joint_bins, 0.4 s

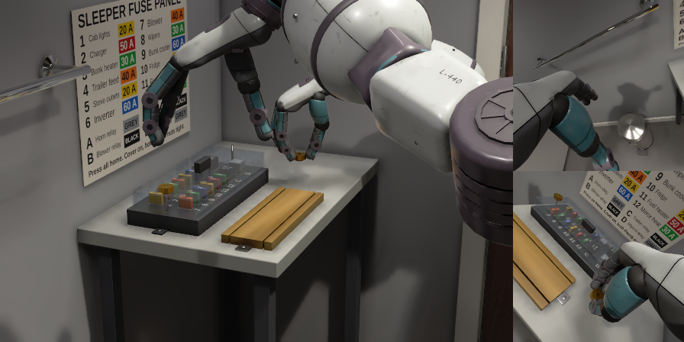R joints 4 27 26 108 35 -79 -9, 528 -554 900, 0 0 -100, 100 -8 0, 19, tips 21 37 153, 34 76 155, 9 77 154. L joints 68 28 -61 109 34 -95 63, 680 4 1101, 0 0 -100, -100 0 0, 119, tips 21 13 152, 30 -130 154, 6 -130 154. Torso joints 568. Base. Camera 625 1117 1408, 0 -95 -31, -100 1 -1

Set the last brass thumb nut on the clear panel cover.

167 146 109 87 145 128 106 8 128 128 128 128 128 128 128 128 128 128 128 128 128 128 128 128 255 128 128 128 128 128 128 128 128 128 128 128 128 128
